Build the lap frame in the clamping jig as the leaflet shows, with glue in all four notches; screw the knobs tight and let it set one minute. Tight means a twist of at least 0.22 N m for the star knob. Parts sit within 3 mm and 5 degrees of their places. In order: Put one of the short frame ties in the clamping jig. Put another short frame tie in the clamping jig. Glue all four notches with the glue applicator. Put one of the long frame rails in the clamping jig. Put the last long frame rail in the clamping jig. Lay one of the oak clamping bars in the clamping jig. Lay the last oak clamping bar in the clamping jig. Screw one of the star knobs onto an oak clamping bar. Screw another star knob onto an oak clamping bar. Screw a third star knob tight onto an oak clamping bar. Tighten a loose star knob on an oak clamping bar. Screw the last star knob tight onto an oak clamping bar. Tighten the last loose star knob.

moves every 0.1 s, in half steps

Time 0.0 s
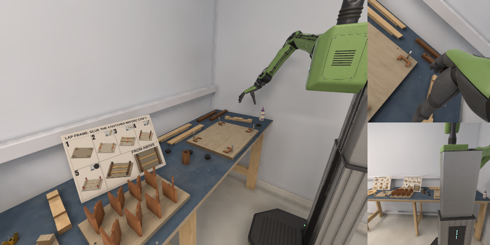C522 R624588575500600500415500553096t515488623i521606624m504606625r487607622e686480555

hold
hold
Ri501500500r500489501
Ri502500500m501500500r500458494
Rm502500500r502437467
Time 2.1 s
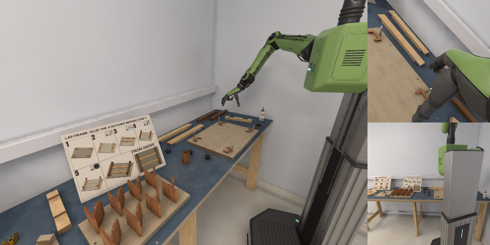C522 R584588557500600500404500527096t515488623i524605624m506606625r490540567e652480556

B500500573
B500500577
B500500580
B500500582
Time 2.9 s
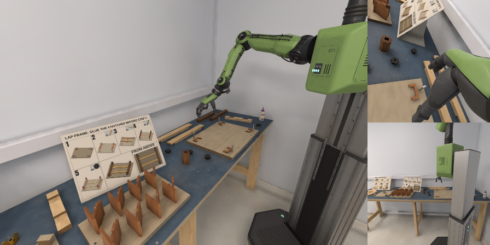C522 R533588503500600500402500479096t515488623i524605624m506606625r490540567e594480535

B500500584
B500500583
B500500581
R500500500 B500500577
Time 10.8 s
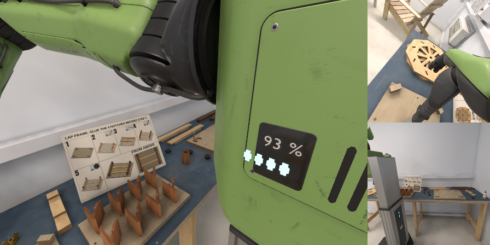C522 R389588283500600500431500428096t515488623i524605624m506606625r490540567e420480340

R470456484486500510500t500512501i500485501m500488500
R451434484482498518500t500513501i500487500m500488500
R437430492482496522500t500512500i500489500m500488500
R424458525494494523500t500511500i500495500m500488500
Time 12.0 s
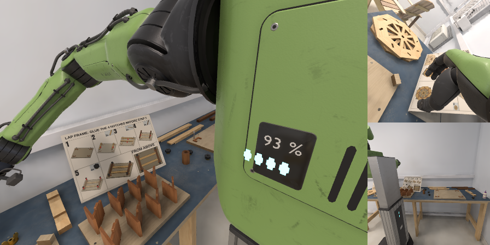C522 R361595324472596504436484424055t515512624i524582625m506582625r490540566e435503368

R512564609518504503500
R517562610518504503500
R517558612518504503500
R520558613518506503500
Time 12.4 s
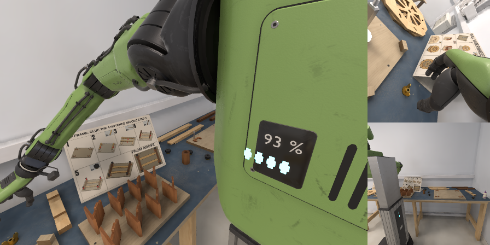C522 R365608348470594516435492425057t515511624i524583625m506582625r490540566e443513374

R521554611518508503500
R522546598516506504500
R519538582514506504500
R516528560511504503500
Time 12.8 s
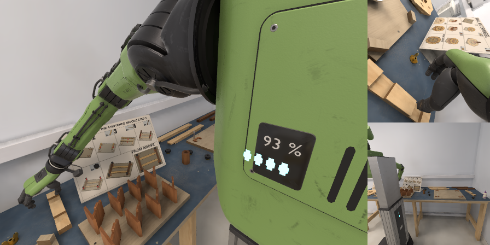C522 R369618368469591528431498427057t515511624i524583625m506582625r490540566e450521377

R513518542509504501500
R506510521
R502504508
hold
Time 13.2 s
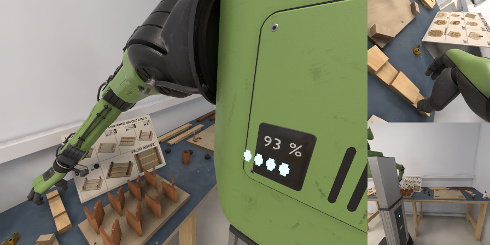C522 R370619373469590530430500428057t515511624i524583625m506582625r490540566e452524378

hold
hold
hold
R487480500502496499500
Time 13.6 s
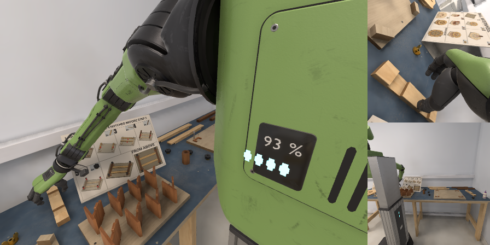C522 R370619373469590530431500428057t515511624i524583625m506582625r490540566e452524378

R473460500504492501500
R458442494508486500500
R454440493508486500500
R467470508506496506500
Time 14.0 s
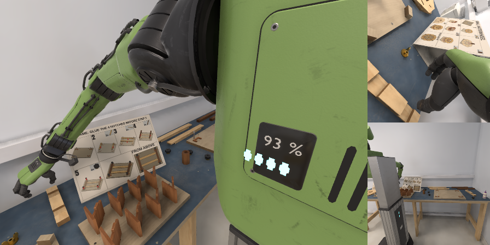C522 R362609372466589532437504423057t515511624i524583625m506582625r490540566e445515375

R489510526504506513500
R515544535502512512500
R526556532500514508500
R520540517
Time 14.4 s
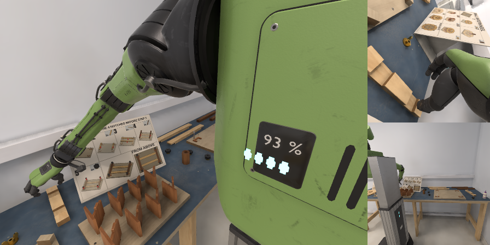C522 R364616379462585536431500428057t515511624i524583625m506583625r490540566e451525376

hold
hold
hold
R500502500
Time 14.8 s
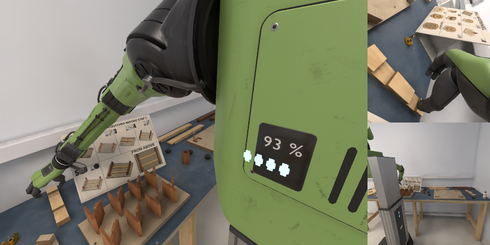C522 R364617379462585536431500428057t515511624i524583625m506583625r490540566e452527376

R500510500
R500524500e500524500
R500534500e502536499
R500532500e502534499
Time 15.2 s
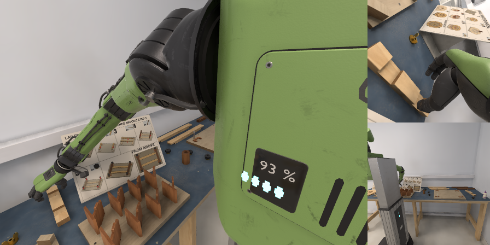C522 R364622379462585536431500428057t515511624i524583625m506583625r490540566e452531376

R500518500
hold
hold
hold
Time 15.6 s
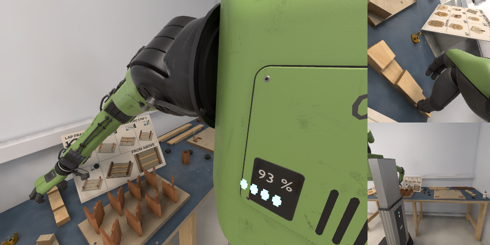C522 R365624379462585536431500428057t515511624i524583625m506583625r490540566e452534376

hold
hold
R499508498e500508500
R499522498e500522500
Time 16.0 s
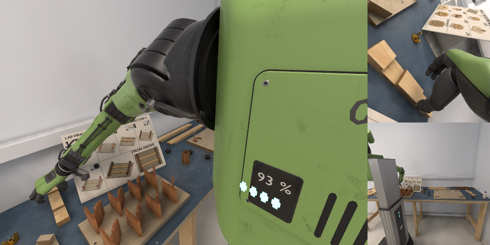C522 R365625379462585536431500428057t515511624i524583625m506583625r490540566e452534376

R500538500e500538500
R498546501e502548499
R498548501e500548500
R498538501e500540500
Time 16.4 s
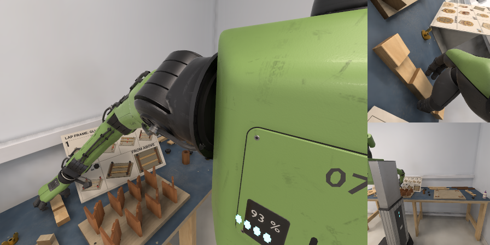C522 R364635379462585536431500428057t515511624i524583625m506583625r490540566e452543376

R500522500
hold
hold
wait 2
R500502500502500499500t500505500i501495500m500495500
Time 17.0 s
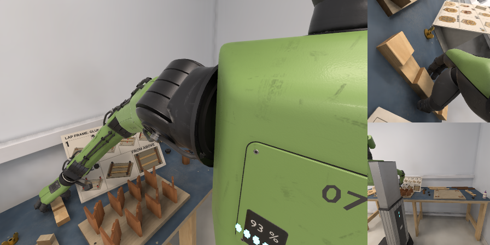C522 R364636379462585536431499428057t515511624i523583625m506583625r490540566e452546376

hold
Rt500505500m500495500
Rt500504500i500495500m500495500
Rt500504500i500495500m500495500
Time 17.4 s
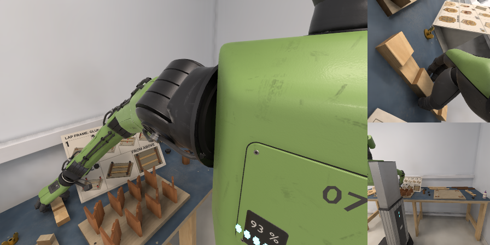C522 R364636379461585537431500428048t515516625i523580625m506577625r490540566e452546376

Rt500504500i500495500m500495500
Rt500504500i500495500m500495500
Rt500504500i501495500m500495500
Rt500499500i501495500m500500499
Ri501495500
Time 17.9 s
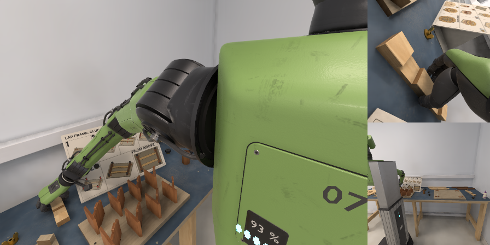C522 R364636379461585537431500428040t515519625i523576626m506572626r490540566e452546376

Ri500494500
hold
Ri500494500m500501501
Ri501493500
hold
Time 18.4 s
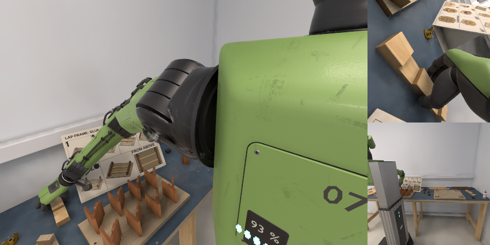C522 R364636379461585537431499428039t515518625i523571626m506573626r490540566e452546376

Rt500502500i500497499m500499500
Rt500511498i500494498m500495498r500500499
Rt501519496i499490497m500492497r500500497
Rt502523495i499487497m500490497
Rt502521495r500500497
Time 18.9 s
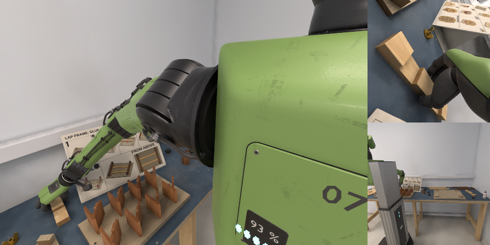C522 R364636379461585537431499428035t515521624i523571626m506571625r490540563e452546376

Ri499486497r500500497
hold
Rr500501497
hold
Rr500501497
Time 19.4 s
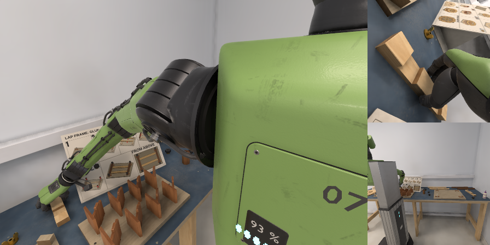C522 R364636379461585537431499428035t515521624i523570626m506571625r490541559e452546376

R502498501
R502486501e501482502
R502466501r500501499e498464501
R502450499t501515497i499490498m500494498e498450501
